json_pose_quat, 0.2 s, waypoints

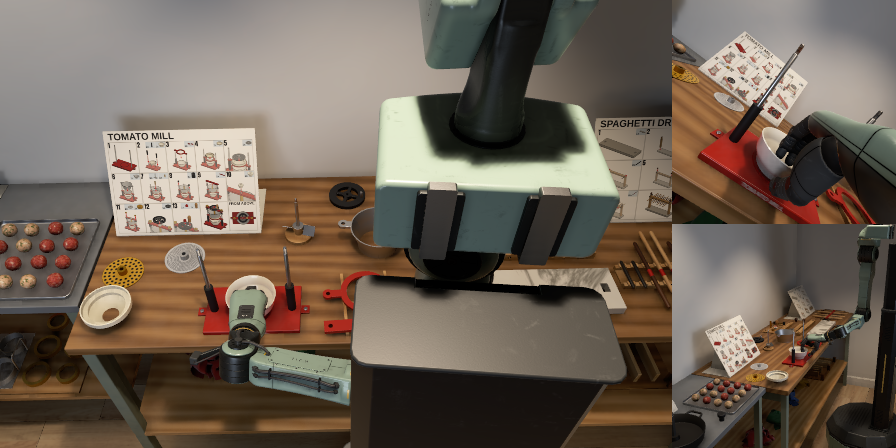R 336 392 861, 43 5 -90, 90 9 43, 30, tips 19 32 149, 31 81 150, 8 81 150, -14 48 79. Base. Camera -397 98 1948, 70 7 -72, 9 -100 -2
{"arm": {"position": [0.336, 0.392, 0.861], "rotation": [0.147, 0.654, 0.723, 0.167], "gripper": 0.030, "thumb": [0.019, 0.032, 0.149], "index": [0.031, 0.081, 0.150], "middle": [0.008, 0.081, 0.150], "ring": [-0.014, 0.048, 0.079]}, "base": [0.000, 0.000, 0.000]}

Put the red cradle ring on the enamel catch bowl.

{"arm": {"position": [0.336, 0.392, 0.867], "thumb": [0.019, 0.031, 0.149], "index": [0.031, 0.082, 0.150], "ring": [-0.014, 0.048, 0.080]}}
